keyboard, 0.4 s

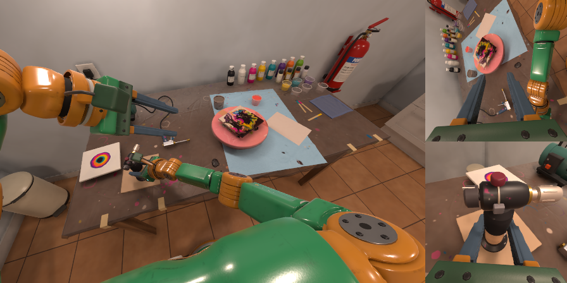R -303 525 271, -80 53 29, 31 -5 95, 37. L -92 230 233, 54 70 47, -4 58 -82, 40. Camera 586, 0 79 61, 100 0 0

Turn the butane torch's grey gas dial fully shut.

R> a2 r4 x10 L> a1 f1 w1
